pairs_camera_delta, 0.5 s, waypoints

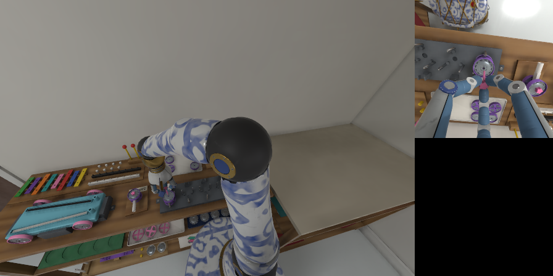R -183 220 606, 0 76 65, -98 -12 14, 12, tips 0 -13 146, 10 6 147, -15 9 146. Base. Camera 1485, 0 -75 -66

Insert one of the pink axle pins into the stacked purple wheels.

position x=+3 y=+10 z=+9 rotation rx=+0.0 ry=+0.1 rz=-0.1 grip=-12 thumb thumb_x=+0 thumb_y=+8 thumb_z=-4 index index_x=-12 index_y=-6 index_z=-7 middle middle_x=+13 middle_y=-7 middle_z=-7 | base forward=+0 left=+0 turn_left=+0.0
